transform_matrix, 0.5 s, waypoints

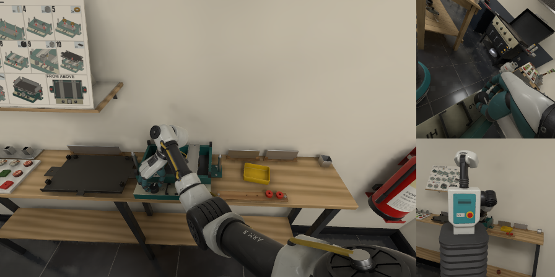R 542 -56 57, -1 8 -100, -6 100 8, 22, tips 20 28 123, 22 69 125, 0 61 122, -10 43 55, -22 42 50. Base. Head -28 40. Camera 71 -43 663, 67 -35 -65, -46 -89 0
matrix: -0.998 -0.064 -0.007 0.542 -0.064 0.995 0.076 -0.056 0.003 0.077 -0.997 0.057; gripper: 0.022; thumb: 0.020 0.028 0.123; index: 0.022 0.069 0.125; middle: 0.000 0.061 0.122; ring: -0.010 0.043 0.055; little: -0.022 0.042 0.050
base: 0.000 0.000 0.000
head: -0.483 0.697

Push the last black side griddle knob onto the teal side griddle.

matrix: -0.988 -0.151 -0.042 0.542 -0.154 0.986 0.070 -0.056 0.031 0.076 -0.997 0.057; gripper: 0.007; thumb: 0.022 0.073 0.099; index: 0.020 0.040 0.114; middle: 0.005 0.043 0.114; ring: -0.011 0.044 0.055; little: -0.022 0.043 0.050
base: 0.000 0.000 0.001
